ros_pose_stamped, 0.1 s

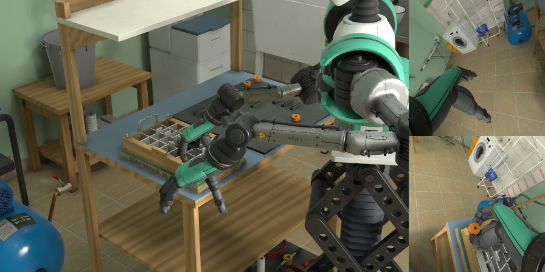R 450 -24 896, 0 -1 -100, 97 25 -1, 29, tips 14 24 124, 24 68 125, 6 68 125, -9 40 61, -21 40 55. L 336 448 1070, 0 0 -100, -100 0 0, 96, tips 15 12 123, 21 -106 124, 4 -106 125, -13 -107 122, -28 -104 102. Base. Camera 47 1548 1833, 21 -86 -47, -98 -22 -3
right_pose: {position: {x: 0.4497, y: -0.0242, z: 0.8956}, orientation: {x: 0.610, y: 0.792, z: -0.006, w: 0.002}}
right_gripper: {position: 0.0289}
right_thumb: {thumb_x: 0.0142, thumb_y: 0.0241, thumb_z: 0.1243}
right_index: {index_x: 0.0236, index_y: 0.0682, index_z: 0.1248}
right_middle: {middle_x: 0.0062, middle_y: 0.0678, middle_z: 0.1248}
right_ring: {ring_x: -0.0095, ring_y: 0.0401, ring_z: 0.0611}
right_little: {little_x: -0.0214, little_y: 0.0397, little_z: 0.0547}
left_pose: {position: {x: 0.3357, y: 0.4481, z: 1.0695}, orientation: {x: -0.707, y: 0.707, z: -0.002, w: 0.001}}
left_gripper: {position: 0.0960}
left_thumb: {thumb_x: 0.0151, thumb_y: 0.0120, thumb_z: 0.1231}
left_index: {index_x: 0.0211, index_y: -0.1057, index_z: 0.1242}
left_middle: {middle_x: 0.0040, middle_y: -0.1062, middle_z: 0.1253}
left_ring: {ring_x: -0.0125, ring_y: -0.1069, ring_z: 0.1215}
left_little: {little_x: -0.0281, little_y: -0.1044, little_z: 0.1022}
base: {forward: 0.0000, left: 0.0000, turn_left: 0.000}

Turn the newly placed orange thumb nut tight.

right_pose: {position: {x: 0.4503, y: -0.0230, z: 0.8962}, orientation: {x: 0.382, y: 0.924, z: -0.002, w: -0.002}}
right_gripper: {position: 0.0298}
right_thumb: {thumb_x: 0.0140, thumb_y: 0.0244, thumb_z: 0.1242}
right_index: {index_x: 0.0236, index_y: 0.0689, index_z: 0.1249}
right_middle: {middle_x: 0.0062, middle_y: 0.0697, middle_z: 0.1248}
right_ring: {ring_x: -0.0095, ring_y: 0.0401, ring_z: 0.0631}
right_little: {little_x: -0.0214, little_y: 0.0397, little_z: 0.0572}
left_pose: {position: {x: 0.3362, y: 0.4492, z: 1.0690}, orientation: {x: -0.707, y: 0.707, z: -0.002, w: 0.001}}
base: {forward: 0.0000, left: 0.0001, turn_left: 0.000}
